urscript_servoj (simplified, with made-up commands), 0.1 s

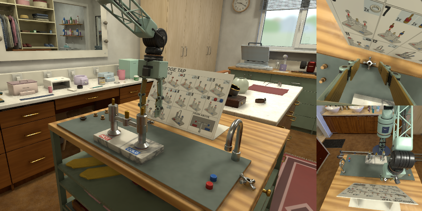R joints 3 68 52 -2 65 -8, 1050 -62 928, -9 -2 -100, 11 -99 1, 72. Torso joints 233. Camera 323 -681 1257, 75 59 -30, 63 -78 4
servoj([0.0510, 1.1912, 0.8989, -0.0316, 1.1394, -0.1475])
rq_move(151)
set_torso([0.233])

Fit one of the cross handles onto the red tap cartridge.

servoj([0.0507, 1.1901, 0.9159, -0.0346, 1.0978, -0.1522])
